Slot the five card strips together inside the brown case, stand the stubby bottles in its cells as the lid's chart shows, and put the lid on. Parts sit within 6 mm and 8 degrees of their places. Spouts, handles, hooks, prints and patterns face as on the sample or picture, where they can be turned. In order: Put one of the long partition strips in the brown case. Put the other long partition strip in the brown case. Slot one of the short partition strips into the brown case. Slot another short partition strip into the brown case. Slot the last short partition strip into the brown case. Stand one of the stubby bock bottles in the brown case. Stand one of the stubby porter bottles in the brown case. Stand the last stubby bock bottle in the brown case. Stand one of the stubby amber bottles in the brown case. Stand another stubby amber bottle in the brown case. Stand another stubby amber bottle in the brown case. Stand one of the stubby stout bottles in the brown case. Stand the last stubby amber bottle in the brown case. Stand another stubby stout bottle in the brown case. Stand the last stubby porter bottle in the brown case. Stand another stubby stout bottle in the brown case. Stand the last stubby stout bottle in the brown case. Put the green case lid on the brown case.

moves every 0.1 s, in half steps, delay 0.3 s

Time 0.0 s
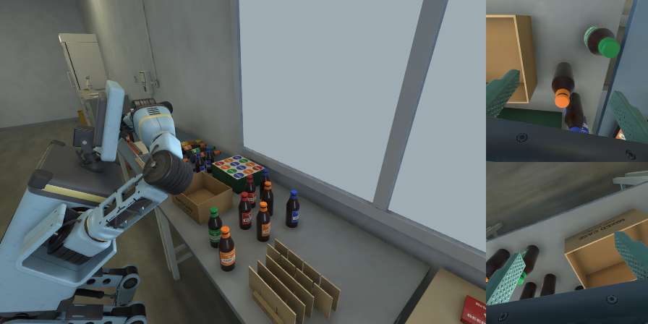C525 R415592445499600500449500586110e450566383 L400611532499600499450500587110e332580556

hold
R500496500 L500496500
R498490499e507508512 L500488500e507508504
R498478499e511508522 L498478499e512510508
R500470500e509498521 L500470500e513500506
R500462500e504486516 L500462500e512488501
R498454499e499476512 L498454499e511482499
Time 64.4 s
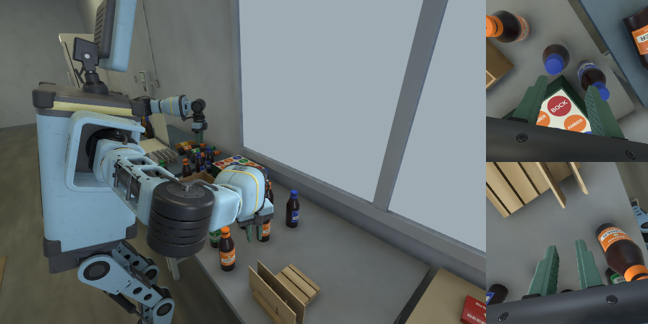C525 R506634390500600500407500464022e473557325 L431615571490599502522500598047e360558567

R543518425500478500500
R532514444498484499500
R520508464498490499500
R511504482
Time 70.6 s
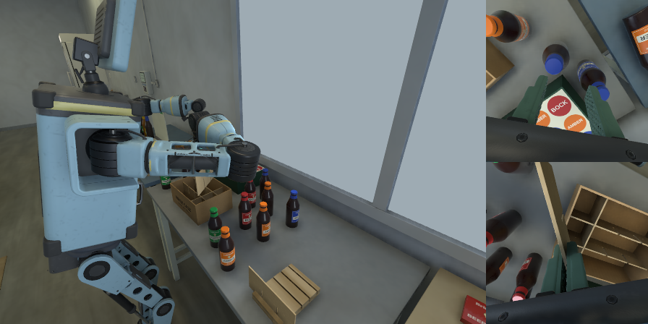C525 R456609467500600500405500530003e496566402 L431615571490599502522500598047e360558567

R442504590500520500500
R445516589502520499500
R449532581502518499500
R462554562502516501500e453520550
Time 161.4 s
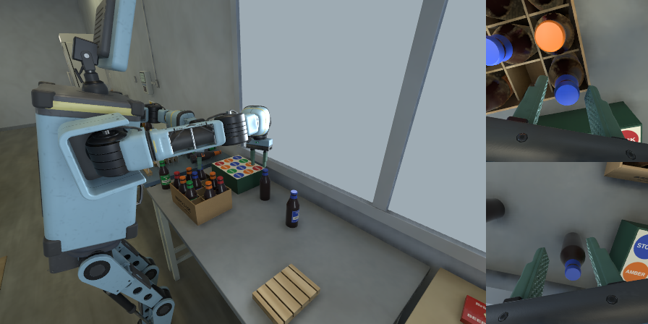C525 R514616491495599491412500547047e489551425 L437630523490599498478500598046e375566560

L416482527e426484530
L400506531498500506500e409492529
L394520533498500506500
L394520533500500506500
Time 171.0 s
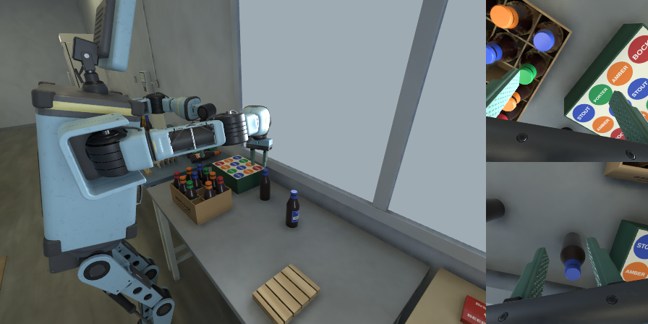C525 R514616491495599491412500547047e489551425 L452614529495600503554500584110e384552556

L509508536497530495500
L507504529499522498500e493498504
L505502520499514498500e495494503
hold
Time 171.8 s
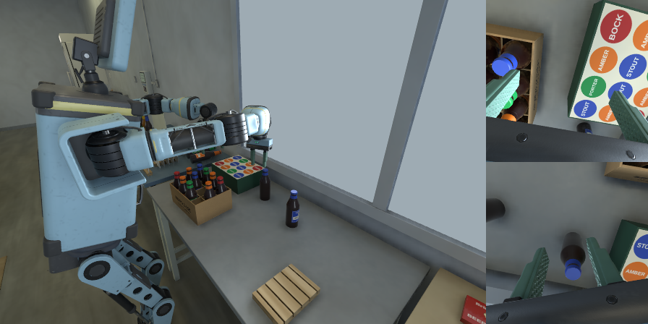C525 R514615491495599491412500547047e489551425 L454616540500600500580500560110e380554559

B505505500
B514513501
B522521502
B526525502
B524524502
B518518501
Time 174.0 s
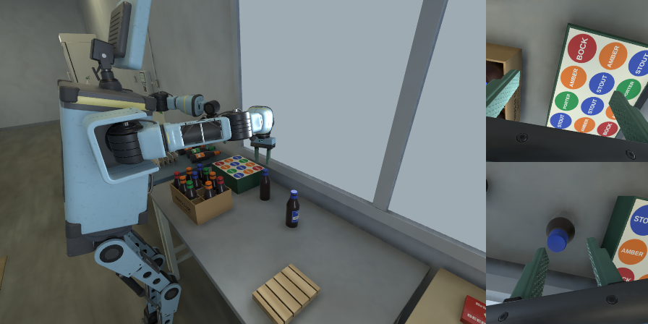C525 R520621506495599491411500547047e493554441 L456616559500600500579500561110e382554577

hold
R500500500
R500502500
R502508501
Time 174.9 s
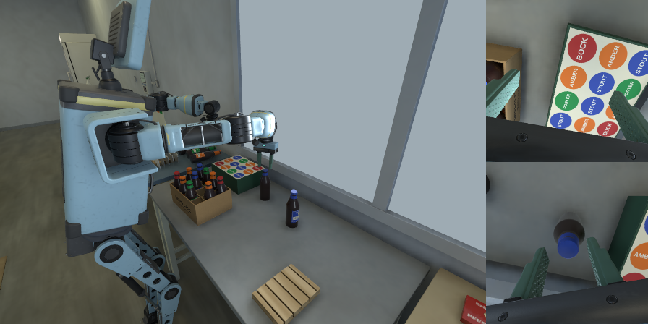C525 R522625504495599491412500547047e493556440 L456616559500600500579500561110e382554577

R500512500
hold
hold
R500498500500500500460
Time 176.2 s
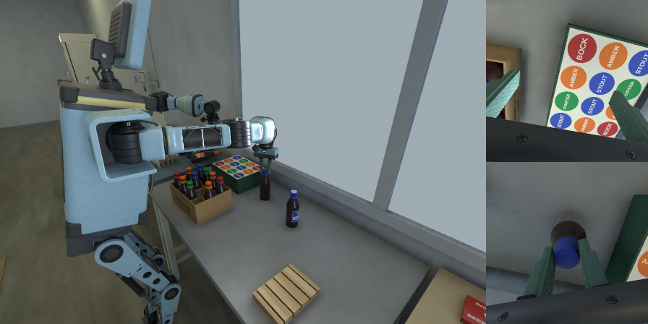C525 R523632505495599490412500547029e492561442 L456616559500600500579500561110e382554577

R459408491e514444462
R443412489502500501500e513446460
R429420487e509450459
R419430484e506456464
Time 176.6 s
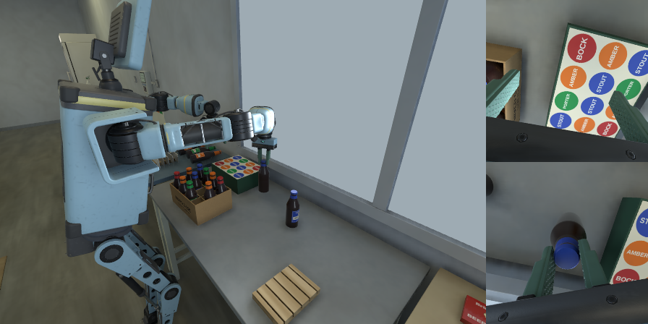C525 R520617504495599490411500547029e495551438 L456616559500600500579500561110e382554577

R416440481e505462468
R412444482e502466476
R408450481e499466479
R406450481e496466484
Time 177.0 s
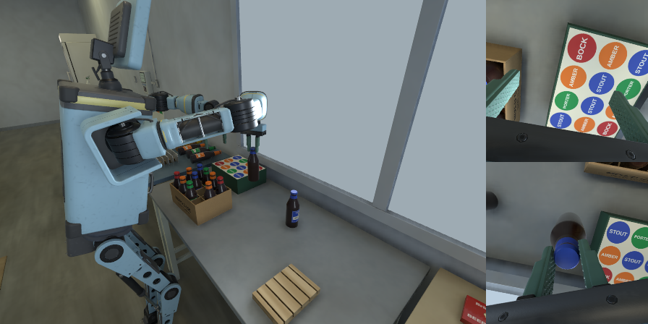C525 R505600501495599491411500546029e497541429 L456616559500600500579500561110e382554577

R406452481e495468488
R403456482e493468496
R401464482e491472502
R399472481502500501500e490474506
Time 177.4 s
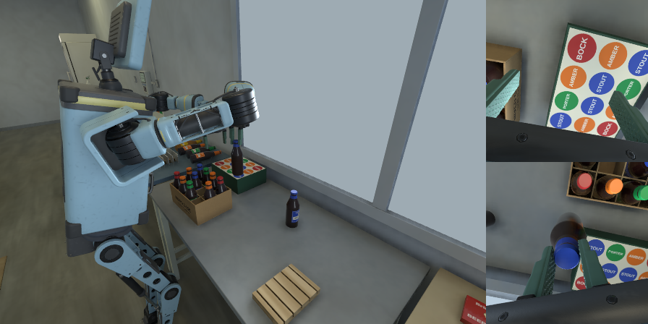C525 R486589496495599491411500546029e497533425 L456616559500600500579500561110e382554577

R398488481e489478511
R406522481e492496521
R419546484e495508528
R445570489e501526527
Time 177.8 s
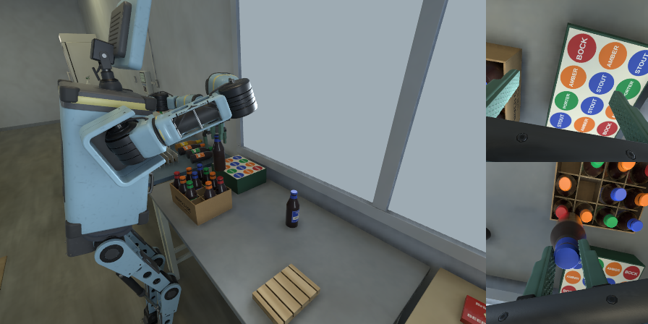C525 R465581492496600491411500546029e495527424 L457616559500600500579500561110e382554577

R469572494e502532521
R486554498e503524513
R496534499e502518507
R500514500e501508502
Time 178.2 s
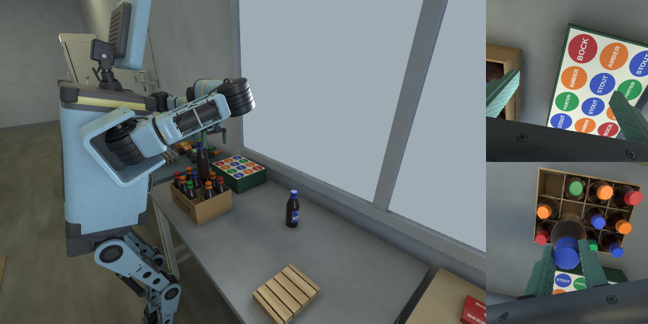C525 R448591488496599491411500546029e494529429 L456617559500600500579500561110e382554577

hold
hold
R500498500
R500500500
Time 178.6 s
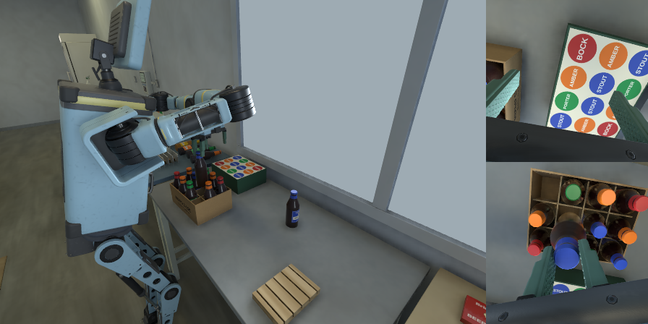C525 R447599488495599491412500547029e494532431 L456616559500600500579500561110e382554577

R499508496
R496520493
R496532493
R497542495
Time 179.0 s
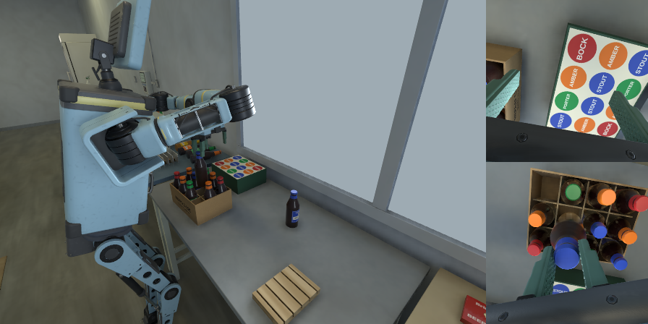C525 R446600488495599491412500547029e494533431 L456616559500600500579500561110e382554577

R499548498
R500554500
R501568498e501534511
R500578500e500540515
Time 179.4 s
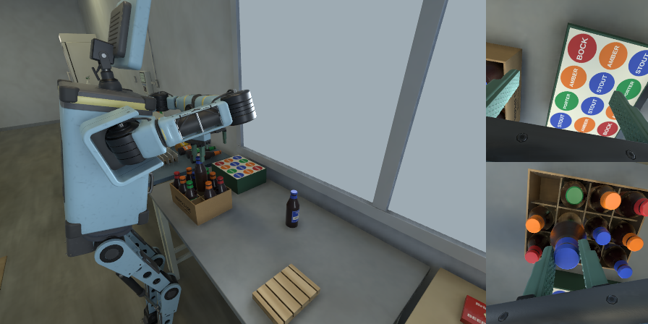C525 R446607486495599491412500547029e495537432 L456616559500600500579500561110e382554577

R500570500e499540512
R500556500e499534510
R498536499e498522506
R499528498500500500518e499516504
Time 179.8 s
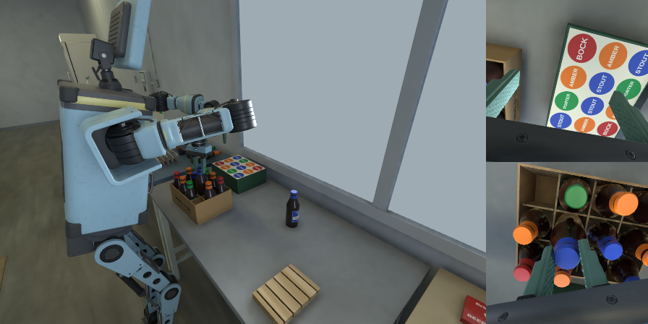C525 R446622486495600491412500547029e496544434 L456616559500600500579500561110e382554577

R500512500
hold
hold
hold
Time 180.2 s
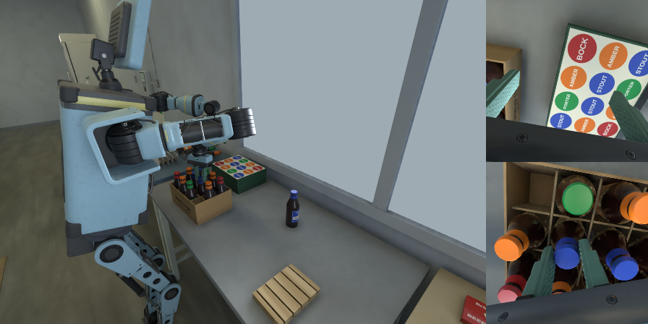C525 R446631486496600491412500547037e495550436 L456616559500600500579500561110e382554577

hold
hold
R500486500
R502468501
R504442501
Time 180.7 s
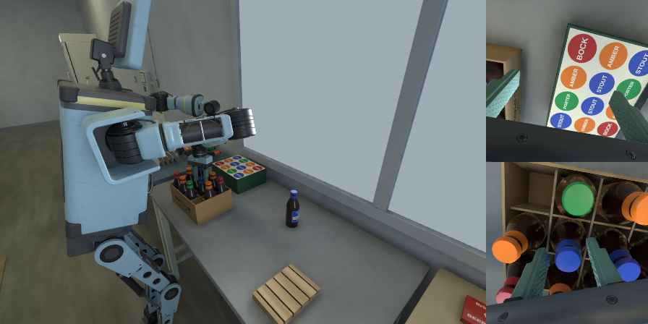C525 R446632486495600491412500547047e495551436 L456616559500600500579500561110e382554577

R509424498498500501500
R534430489
R562452477
R587480470498500501500e519486429
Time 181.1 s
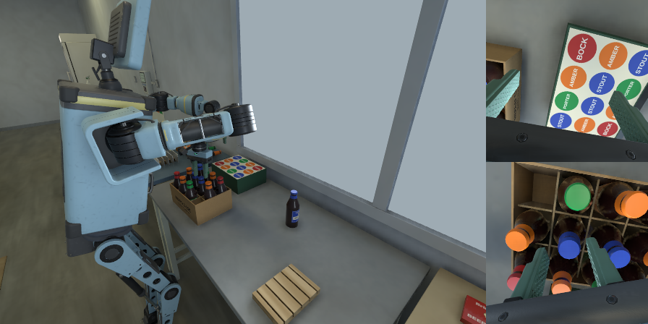C525 R446623486495600491412500547047e496547434 L456616559500600500579500561110e382554577

R601500465e515496428
R606510462498500501500
R606510462498500499500
R606514462496500499500
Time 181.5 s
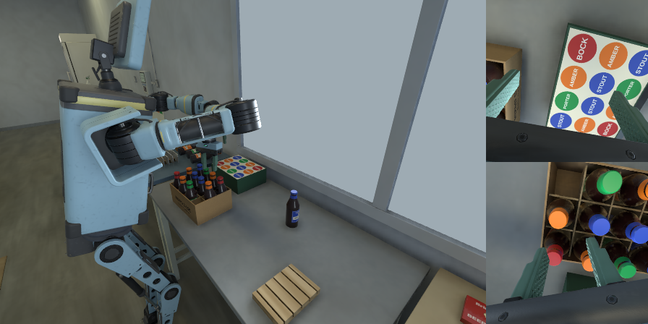C525 R461615481494599490412500547047e499541423 L456616559500600500579500561110e382554577

R605512464496500501500
R605510464496500501500
R605510464e501504465
R606510462498500499500e499502473
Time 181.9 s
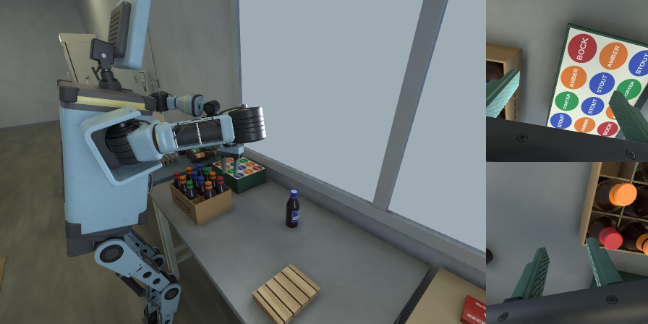C525 R484617473493599488412500547047e501543408 L456616559500600500579500561110e382554577

R606510462496500501500
R605508464
R603514464
R605512464498500499500
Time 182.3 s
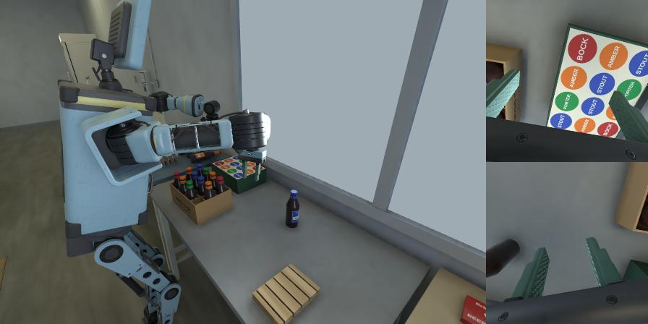C525 R507619466492599486412499547047e502545400 L456616559500600500579500561110e382554577

R605510464496500501500
R598510467e503510528
R586510472
R562506479498500499500
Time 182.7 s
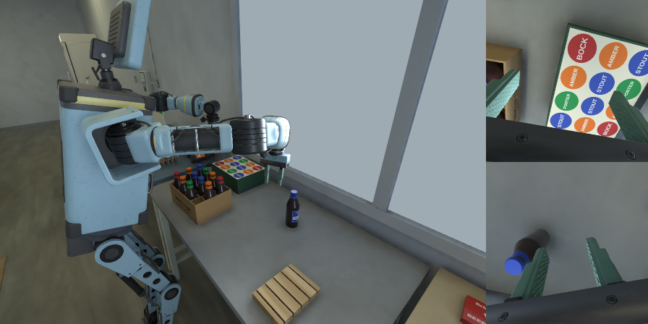C525 R530622458491598485412499547047e502548398 L456616559500600500579500561110e382554577

R539504488
R518502496
hold
hold
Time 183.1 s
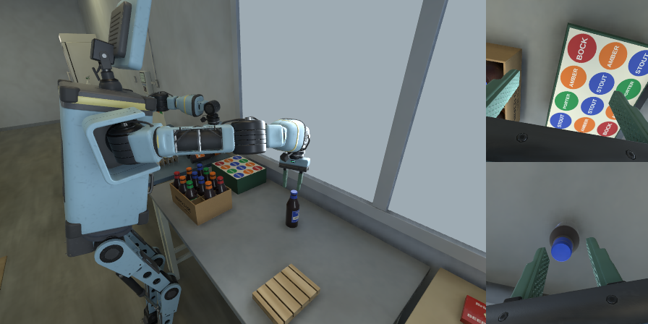C525 R546623452490598483412499547047e502551404 L456616559500600500579500561110e382554577

hold
R502506501
R502516501
R502530501
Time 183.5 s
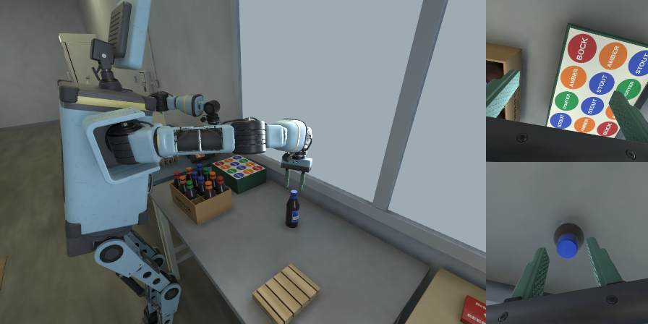C525 R547623452491598483412499547047e502552406 L456616559500600500579500561110e382554577

R502538501
R502534501
R502522501
R500510500
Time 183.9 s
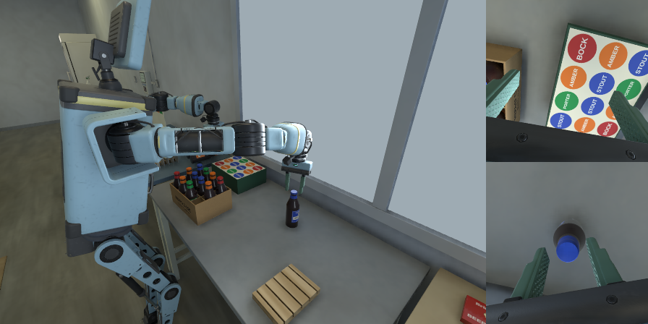C525 R548628452491598483412500547047e502554406 L456616559500600500579500561110e382554577

hold
hold
R500500500500500500460
R500500500500500500460
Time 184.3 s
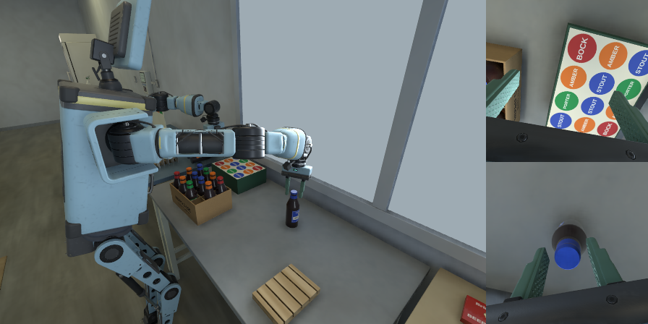C525 R548632452491598483412500547047e502557408 L456616559500600500579500561110e382554577

R500500500500500500462
hold
R500494500
R500482500
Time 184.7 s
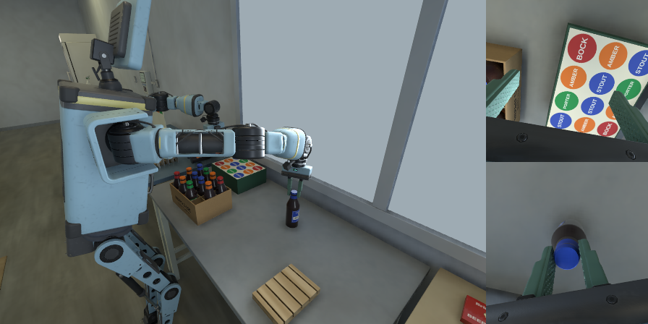C525 R548632452491598483412500547029e502557408 L456616559500600500579500561110e382554577

R498458501
R493432502e500458485
R482414504
R466406503
R447414506
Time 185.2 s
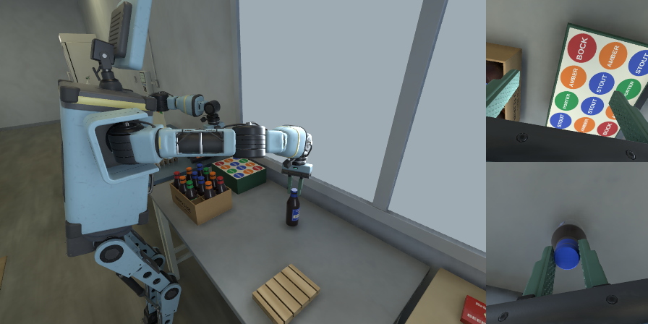C525 R548628452491598483412500547029e502555406 L457616559500600500579500561110e382554577

R429426510
R416440512500500500500e492464461
R408452512e491468464
R401462513e492478469
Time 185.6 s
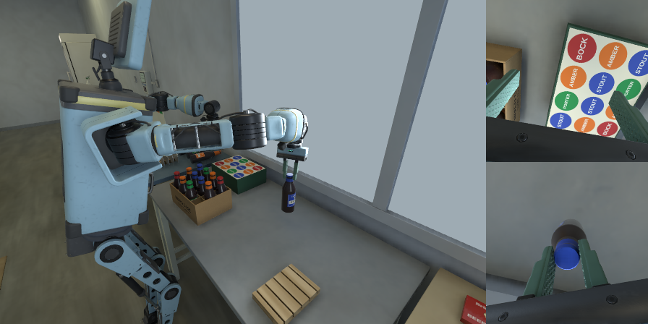C525 R541610453491598483412500547029e502545400 L456616559500600500579500561110e382554577

R399466512e494482478
R397468514e494480484
R399464514502500501500e494478492
R399466514e495480497
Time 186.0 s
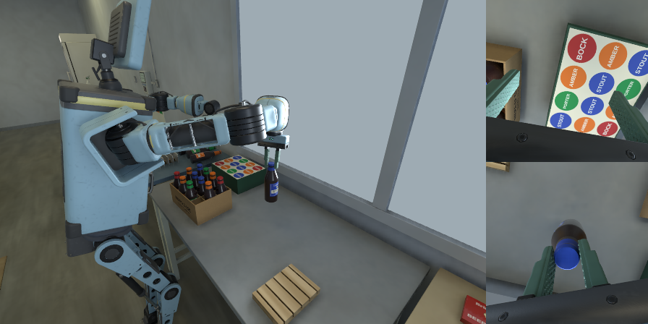C525 R521599455492598483411500546029e500538392 L456616559500600500579500561110e382554577

R399466514e495478503
R399468514e496476514
R399466514e496474522
R397468514e495470526
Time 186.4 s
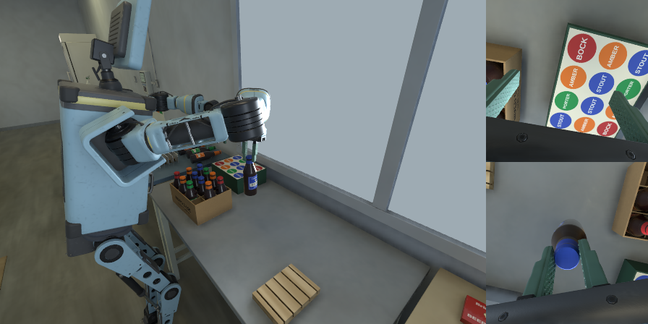C525 R500592457492598483411500546029e499534390 L456616559500600500579500561110e382554577

R396470515
R396478515
R394488515
R397504514
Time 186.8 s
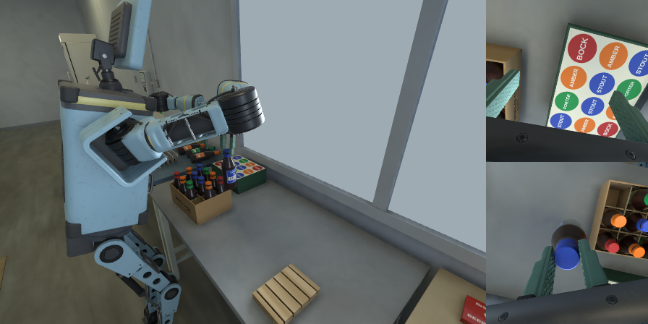C525 R478586460492598483411501546029e498528393 L456616559500600500579500561110e382554577

R403528513e493484564
R420550512501500502500e496498561
R446566508
R470564504
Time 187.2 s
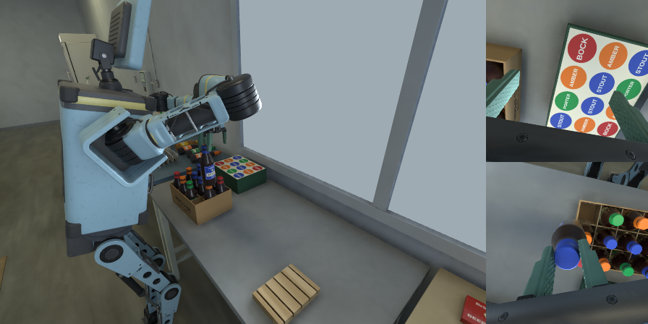C525 R456583462492598483411501546029e496523404 L456616559500600500579500561110e382554577

R487546501
R496524501
hold
hold
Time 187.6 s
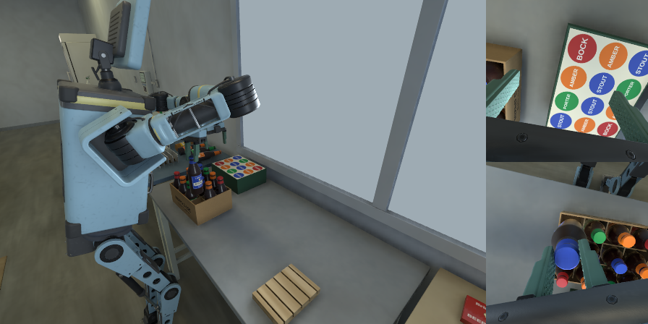C525 R444596464491598483411500546029e496525415 L456616559500600500579500561110e382554577

hold
R502510501
R502522499
R502534499
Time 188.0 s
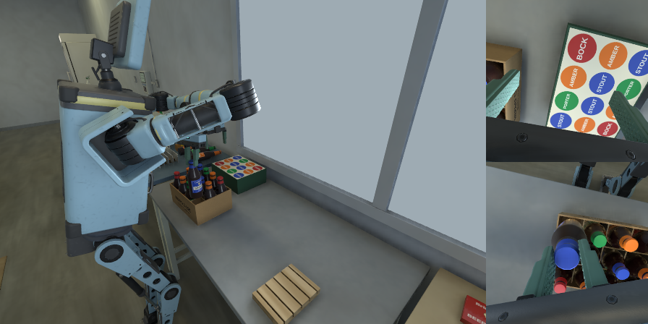C525 R443600464491598483411500546029e497527416 L456616559500600500579500561110e382554577

R502542499
R501548498e502522515
R500554500e504524516
R500566500e502538521
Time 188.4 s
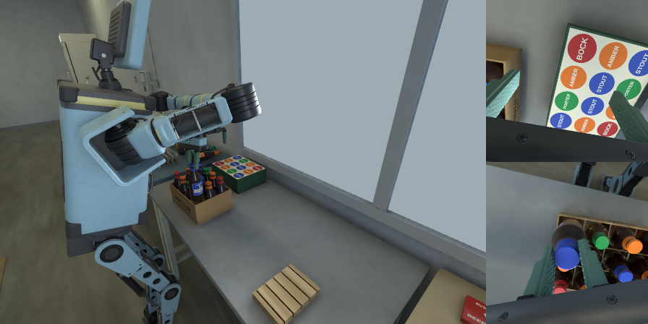C525 R444604464491598483411500547029e498530416 L456616559500600500579500561110e382554577

R500576500e504546522
R500570500e503544519
R498556499e502536515
R498536499
